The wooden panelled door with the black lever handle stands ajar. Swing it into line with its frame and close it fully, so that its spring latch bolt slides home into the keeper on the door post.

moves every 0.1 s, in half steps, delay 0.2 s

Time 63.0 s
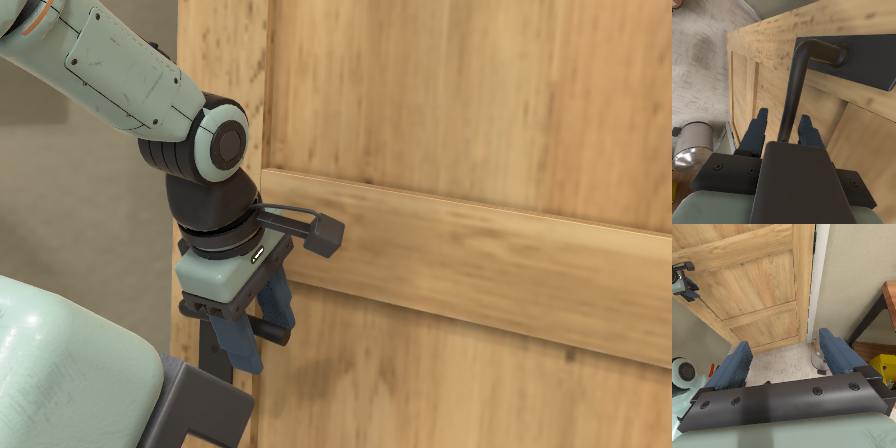C513 R498532310554554564577498437094e394508255 L488576465523586546545449573045e437496380

L500500500500500500460
L500500500500500500460
hold
L501502502
L507508512502506504500
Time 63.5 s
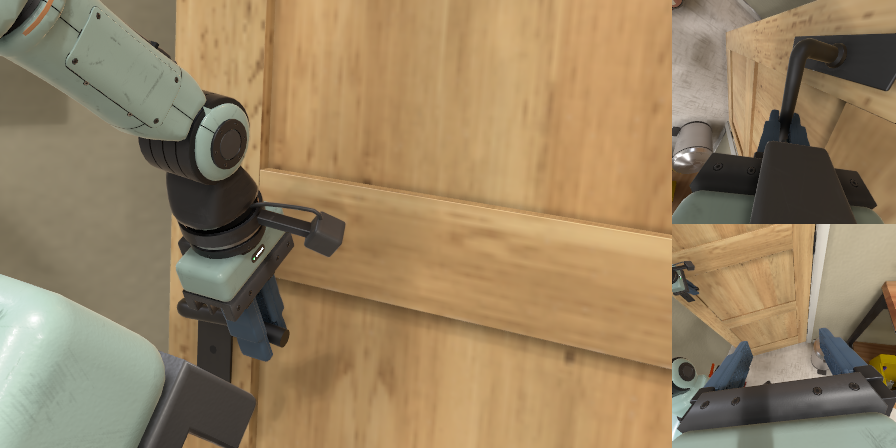C513 R498532310554554564577498437094e394508255 L488575465523586546544449573016e437496380

L514514527504512507500
L523524549507520512500
L534532568507530514500
L542538584508536516500
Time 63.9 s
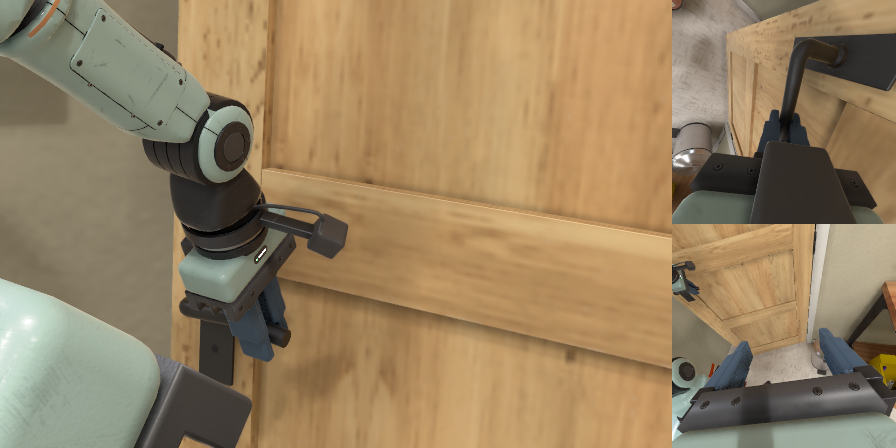C513 R498532310554554564577498437094e394508255 L489576467522586547546449573016e439496382

L549538594508538516500
L553538601509540518500
L556538602509540518500
L557540603510540519500
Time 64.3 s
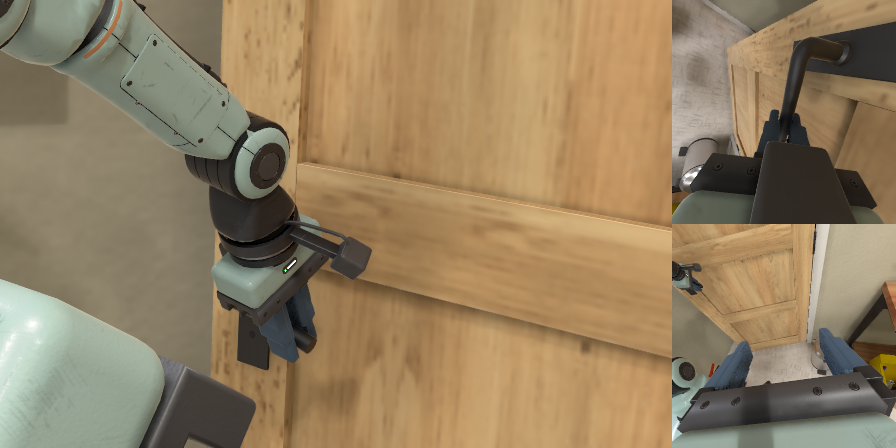C513 R499532310554554564577498437094e394508255 L496580479521585549560449562016e444499395

L559540604510540519500
L559540604510540519500
L560538602509538518500
L559534595507536517500
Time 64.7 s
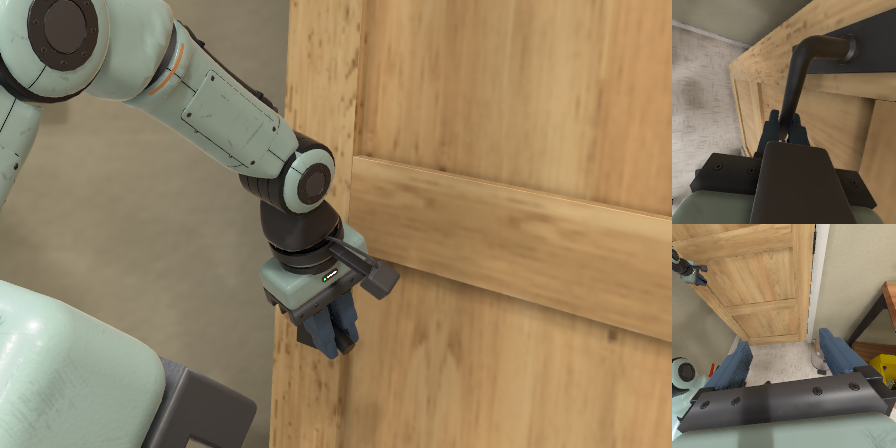C513 R499532310554554564577498437094e394508255 L506585497523583550576452544016e452507412

L557528587505530513500
L554520573502524508500
L548518561501520506500
L537514548499514503500
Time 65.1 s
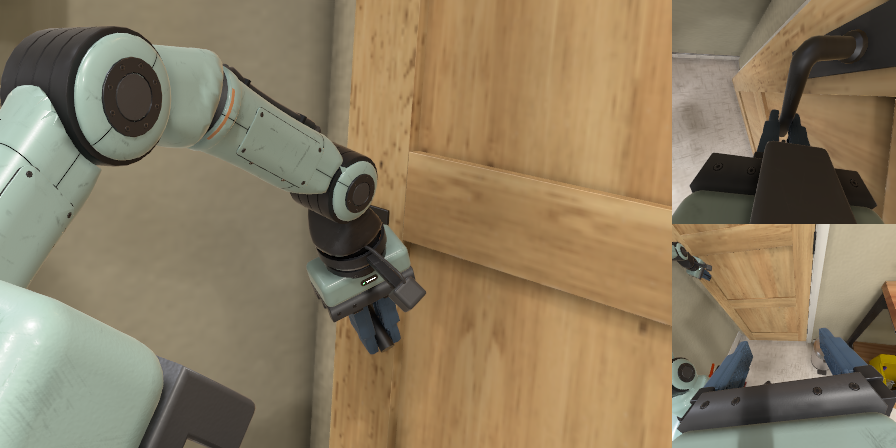C513 R498532310554554564577498437094e394508255 L518589512527582551587456525016e459519426

L524514537498510505500
L515514528498508505500
L508510519496504502500
L507498505488496495500
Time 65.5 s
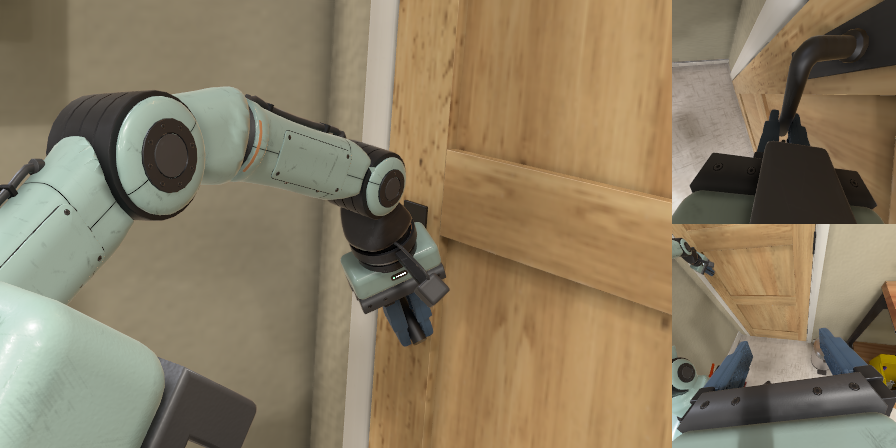C513 R499532310554554564577498437094e394508255 L527589520531582549589457517016e464530434

L510482493480486488500
L512464485472480481500
L515452485473476478500
L512448489475476479500
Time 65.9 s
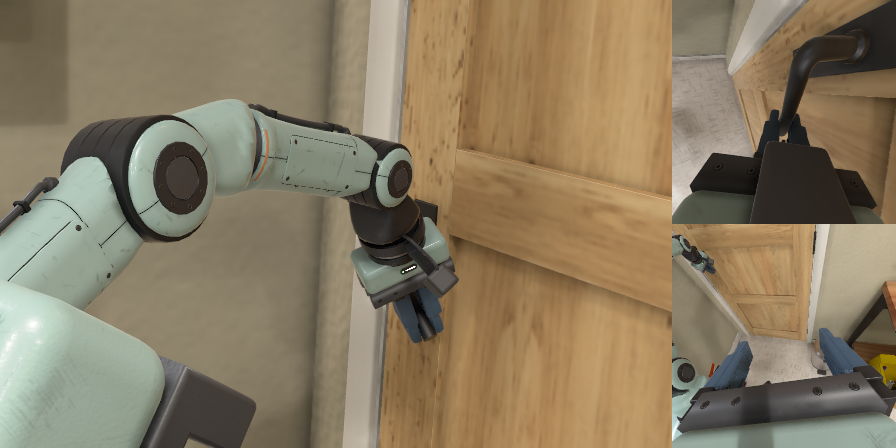C513 R498532310554554564577498437094e394508255 L530588521533583544587455520016e465534436

L508450494479476482500
L500460496485480485500
L491470496490484489500
L484478495495486494500
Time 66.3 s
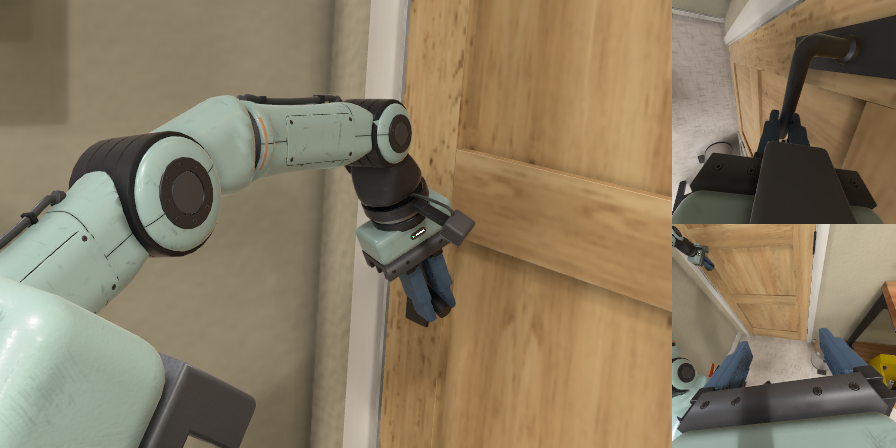C513 R498532310554554564577498437094e394508255 L532580518538586533578450539016e466538438

L481484494497488495500
L478490493499490498500
hold
L478496493499492503500
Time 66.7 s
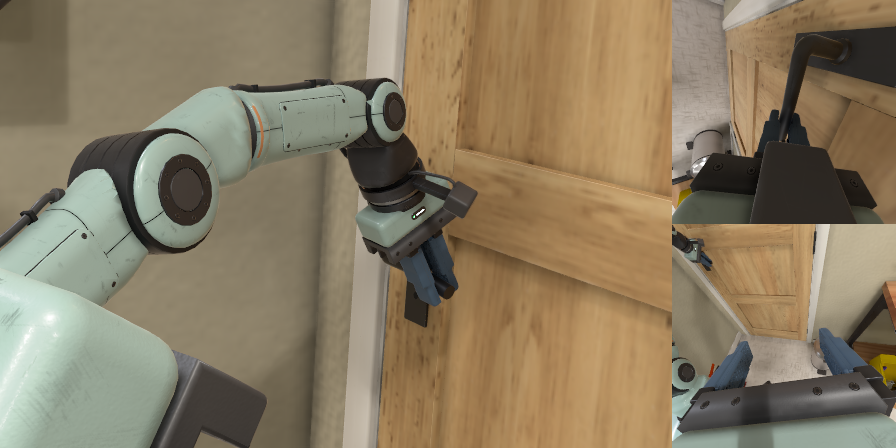C513 R499532310554554564577498437094e394508255 L532576517541586531572448546016e465536437

hold
hold
L482498496497494504529
L486496499
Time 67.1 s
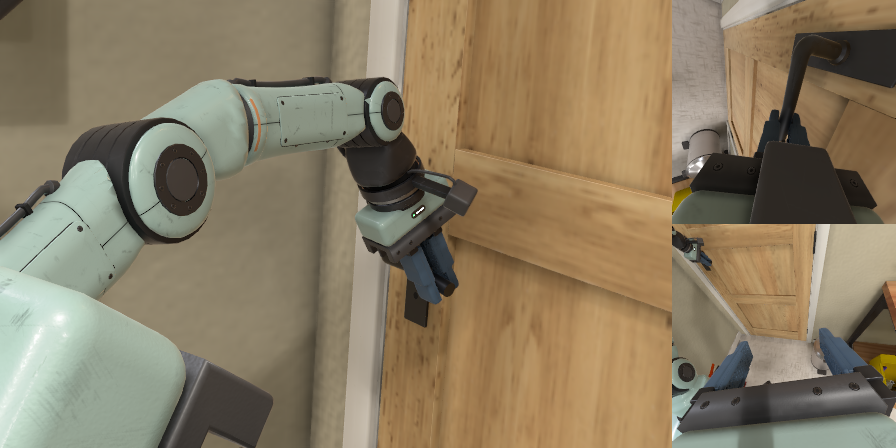C513 R499532311554555564577498437094e394508255 L533576517542585532571447546016e464535437

L496490502
L509490504
L502484499
L485464490
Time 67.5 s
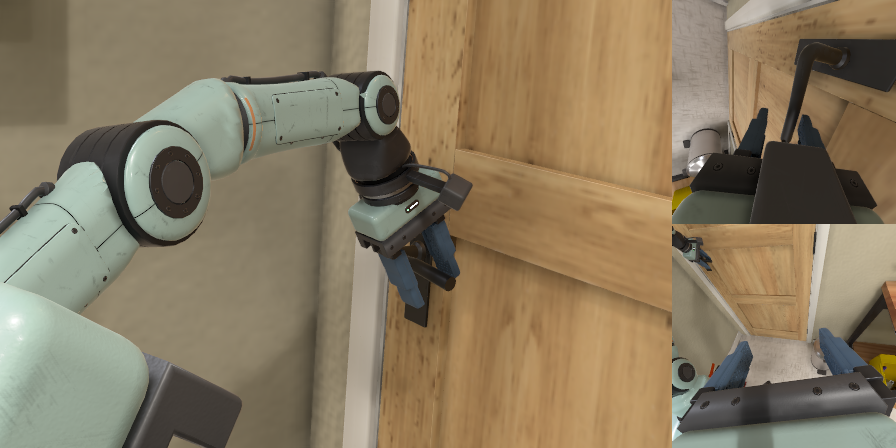C513 R498532310554554564577498437094e394508255 L530575516540586532571449548045e465535437

L464440474
L451426463502500499540
L439424453500500500540
L430428449500500500540
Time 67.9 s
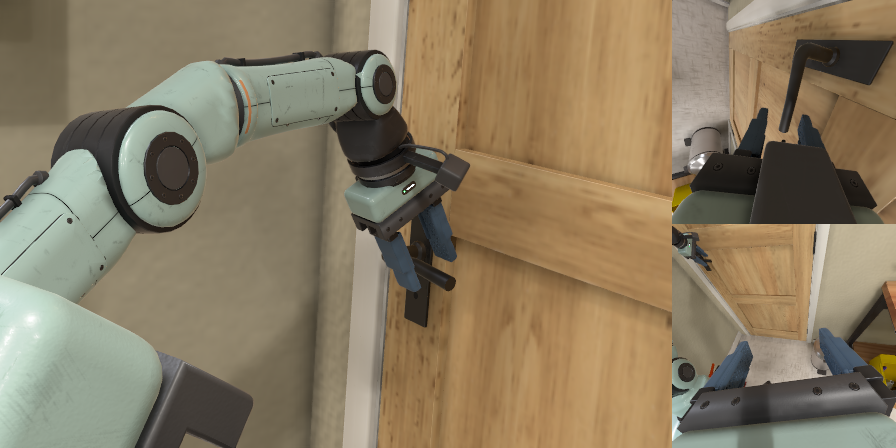C513 R498532310554554564577498437094e394508255 L528568514540586532571449549045e463532435

L425438447500500500540
L425450447500500500540
L436466457498500501540
L451478467498500501532
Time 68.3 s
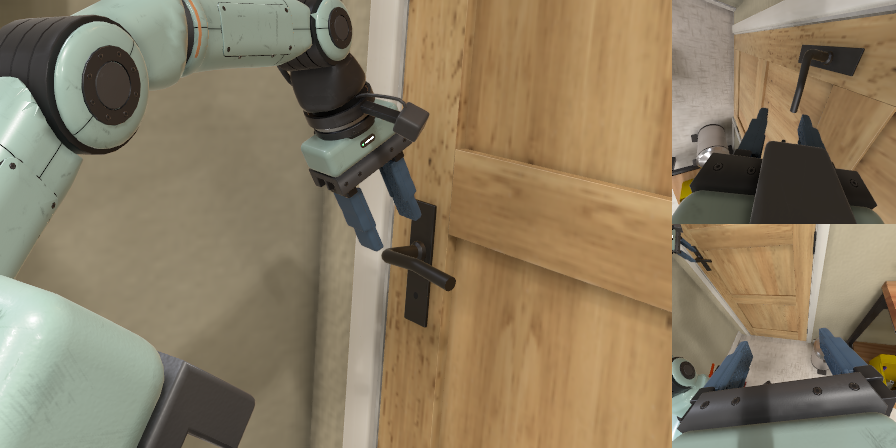C513 R498532310554554564577498437094e394508255 L516556506540585533570448548047e454516424

L473490483
hold
hold
L500500500
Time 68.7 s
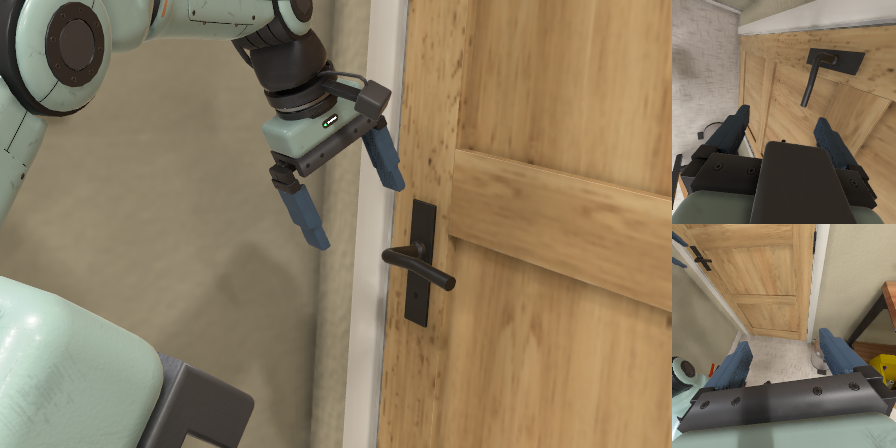C513 R498532310554554564577498437094e394508255 L508552500540586533570448549093e450508415

hold
hold
L500500500
hold
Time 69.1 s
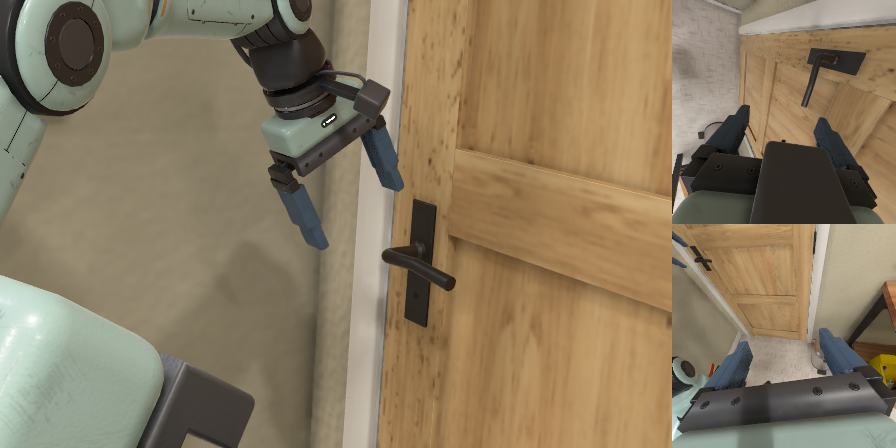C513 R498532310554554564577498437094e394508255 L508552500540586532571449549093e450508415

hold
hold
hold
hold
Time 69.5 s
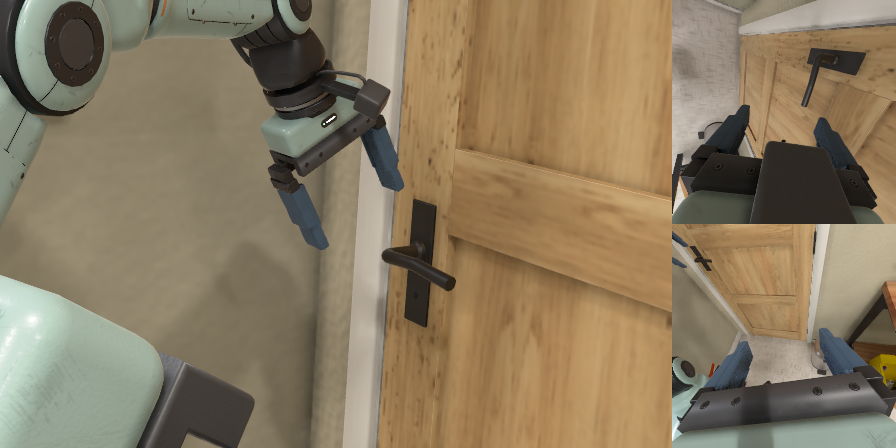C513 R498532310554554564577498437094e394508255 L508552500540586532571449549093e450508415

done
